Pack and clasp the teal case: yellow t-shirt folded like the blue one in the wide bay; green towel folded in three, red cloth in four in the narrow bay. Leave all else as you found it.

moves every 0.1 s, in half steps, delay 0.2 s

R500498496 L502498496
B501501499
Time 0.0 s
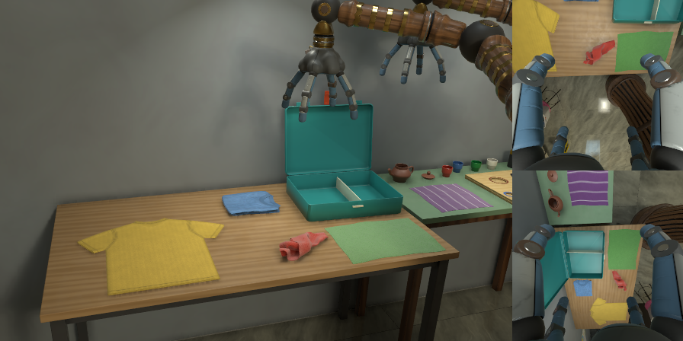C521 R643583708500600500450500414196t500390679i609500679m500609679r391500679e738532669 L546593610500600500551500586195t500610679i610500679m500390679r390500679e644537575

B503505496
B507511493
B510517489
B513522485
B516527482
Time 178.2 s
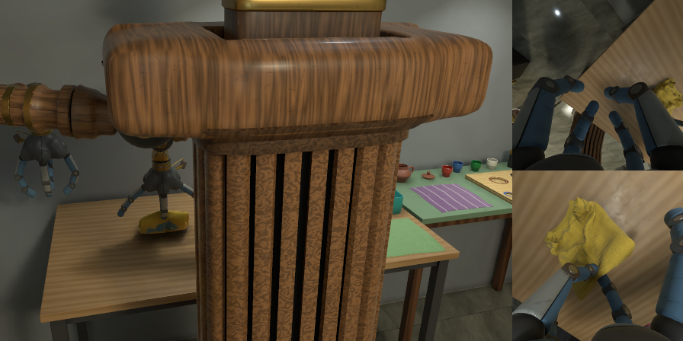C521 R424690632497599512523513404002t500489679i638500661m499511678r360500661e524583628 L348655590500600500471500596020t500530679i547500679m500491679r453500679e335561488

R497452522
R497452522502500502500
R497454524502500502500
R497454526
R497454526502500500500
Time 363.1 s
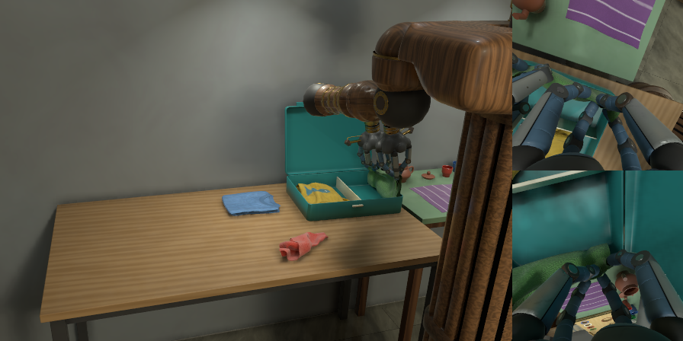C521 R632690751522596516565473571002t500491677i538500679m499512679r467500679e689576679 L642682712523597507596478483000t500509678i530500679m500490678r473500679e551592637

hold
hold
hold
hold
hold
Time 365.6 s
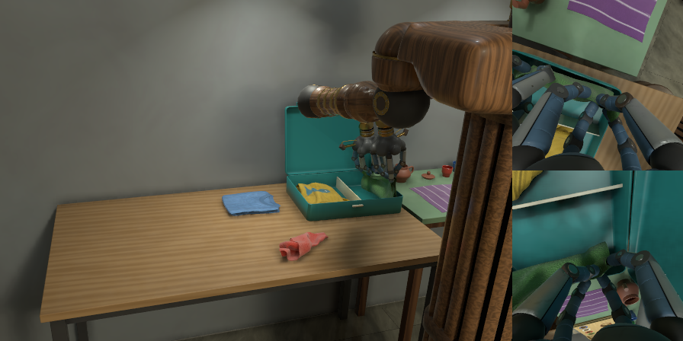C521 R625696749521597515563475573002t500491677i538500679m499512679r467500679e682581678 L636686711523597507596478483000t500509678i530500679m500490678r473500679e546594635

R494508498500498502500 L496524496500502502500
R494506498500498502500 L496524496502504502500
R494508496500498502500 L492522496502504502500
R492508494500498500500 L490520496
R490508494500496500500 L486518496502504500500
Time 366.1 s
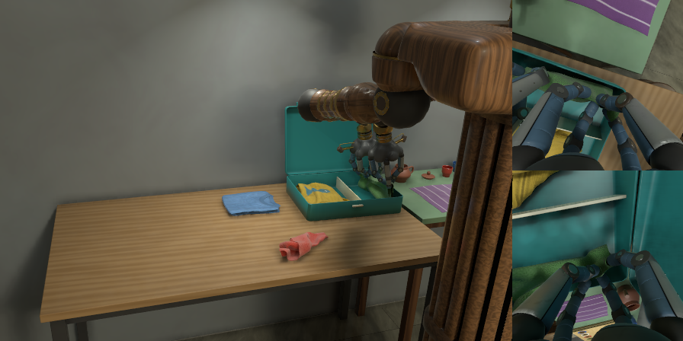C521 R623699749519597515562476575002t500491677i538500679m499512679r467500679e681583678 L635692710522597507596480480000t500509678i530500679m500490678r473500679e547597634

R488508494500496500500 L484516494
R488506494 L484512494500502500500
R490504494502498500500 L488510496500502500500
R494500496 L490506496
R498498496500498500500
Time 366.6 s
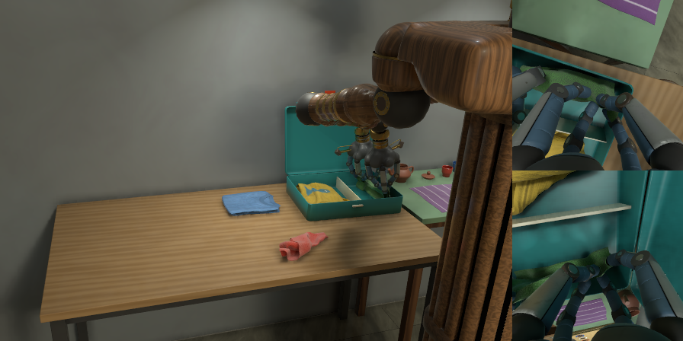C521 R620702748519597516560476576002t500491677i538500679m499512679r467500679e678585677 L631697710522597507595480477000t500509678i530500679m500490678r473500679e545599633

hold
hold
hold
R498494498 L498494498500500502500
R496490496500500502500 L496488496
R494486496500502504500 L494482496500500504500
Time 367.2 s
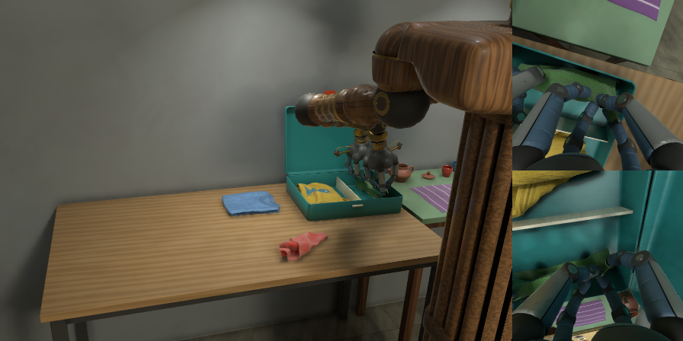C521 R619702748519597516559476577002t500491677i538500679m499512679r467500679e678585677 L630697710522597507595480477000t500509678i530500679m500490678r473500679e545599633

R494484496498502504500 L492478496498500506500
R492482496498502506500 L492476496498498506500
R490482494498502506500 L490474496498498506500
R486480494498502508500 L488472496498498506500
R484480494498502510500 L486472494498498508500
